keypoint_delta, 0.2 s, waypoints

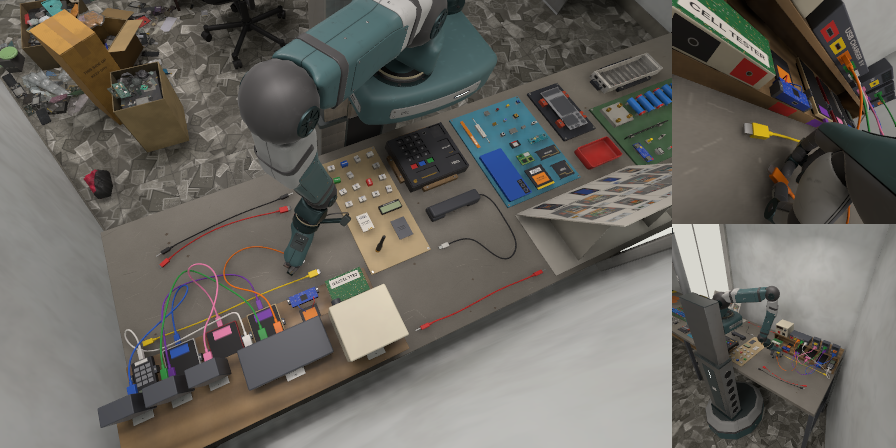R -82 893 260, -19 98 7, -38 0 -93, 2, tips 18 34 106, 19 58 107, 7 44 68. Base. Camera 1690, 3 93 38, 100 -3 0

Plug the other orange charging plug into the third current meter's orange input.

R491499502519503492519503502t500502499i500497499m500500498 B500500500
